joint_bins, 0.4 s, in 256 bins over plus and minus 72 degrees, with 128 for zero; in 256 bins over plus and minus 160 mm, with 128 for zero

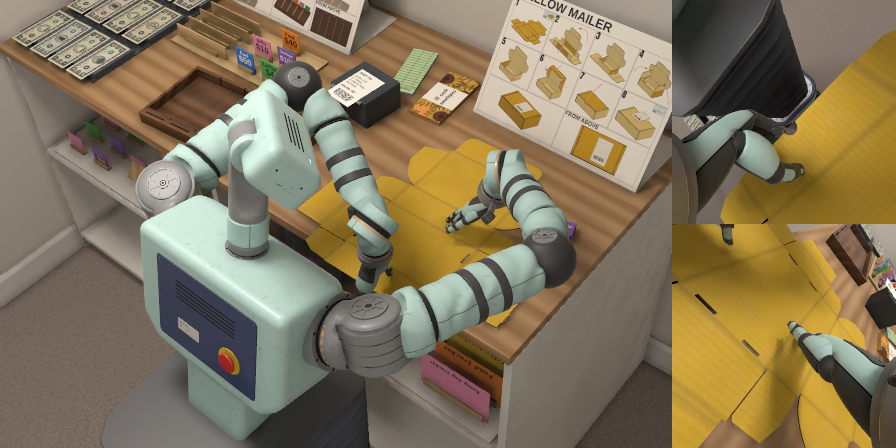R joints 95 47 -87 81 -94 72 119, 559 -109 820, 1 -32 -95, 0 95 -32, 25, tips 47 87 63, 22 118 85, 3 131 83. L joints 118 24 -103 117 -107 69 96, 353 -23 814, 61 1 -79, 79 0 61, 31, tips 13 -18 105, 18 -61 105, 4 -61 105. Torso joints 169. Base. Camera -507 -832 2230, 47 50 -72, 67 -74 -8

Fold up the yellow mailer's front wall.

128 128 128 128 128 128 128 75 128 128 128 128 128 128 128 127 130 134 139 138 123 150 139 103 96 128 128 128 128 128 128 128 128 128 128 128 128 128
